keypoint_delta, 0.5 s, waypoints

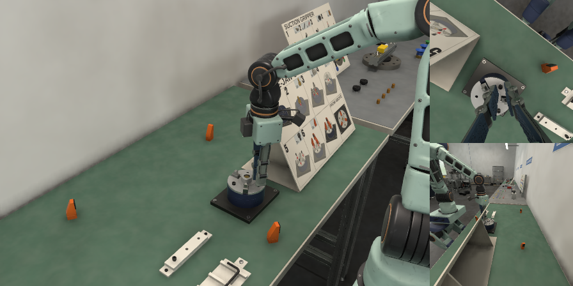R 113 625 822, 0 100 0, 21 0 -98, 16. Base. Camera 1573, 0 54 84, 100 0 0

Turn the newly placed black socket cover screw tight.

R500498502471500471526501527 B500500500
